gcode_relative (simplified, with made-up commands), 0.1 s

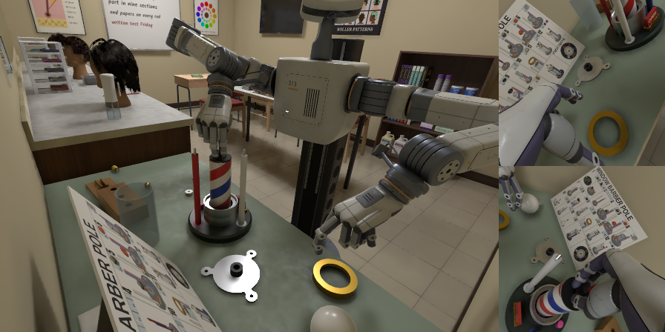R 525 11 219, 1 2 -100, 82 57 2, 7, tips 14 34 124, 23 55 125, 6 57 125, -10 43 56, -22 42 51. L 489 341 107, 0 0 -100, -76 64 0, 96, tips 15 12 123, 24 -105 125, 6 -106 125, -10 -41 66, -22 -39 60. Base. Camera 932 446 470, -69 -58 -44, -66 75 5

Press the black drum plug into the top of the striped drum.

T1 G91 G1 X0.5 Y-0.3 Z0.8 A0.0 B0.0 C0.0 S0.0
T1 M100 (thumb) 0.1 -11.1 3.5
T1 M100 (index) 0.2 4.7 2.0
T1 M100 (middle) 0.0 5.4 2.5
